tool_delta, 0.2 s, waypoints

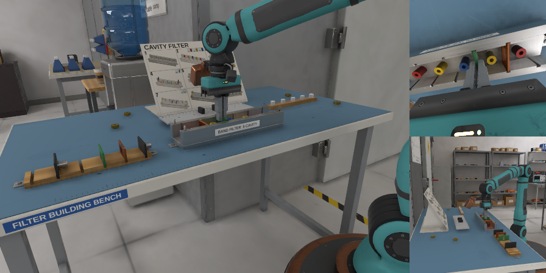R 42 236 785, -1 100 0, -88 -1 -48, 4. Camera 295, -1 36 93, 100 4 0

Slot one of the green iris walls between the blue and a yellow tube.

R500500507500500500496
